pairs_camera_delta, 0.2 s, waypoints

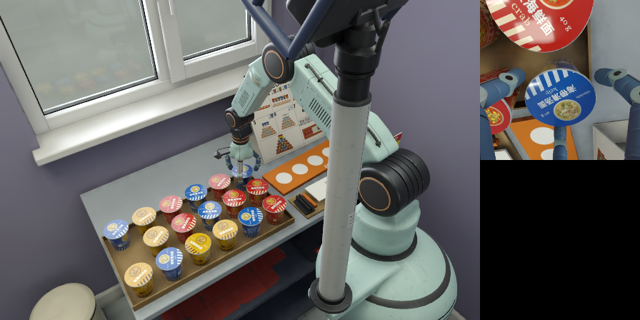R 9 45 1400, 4 76 65, 11 -65 75, 91, tips 0 -54 147, 46 27 146, -46 27 147. Base. Camera 1014, -4 -76 -65

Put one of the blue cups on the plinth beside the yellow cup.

position x=+0 y=+4 z=+3 rotation rx=+0.1 ry=-0.1 rz=+0.0 grip=+1 thumb thumb_x=+0 thumb_y=+0 thumb_z=+0 index index_x=+0 index_y=+0 index_z=+0 middle middle_x=-1 middle_y=+0 middle_z=+0 | base forward=+0 left=+0 turn_left=+0.0
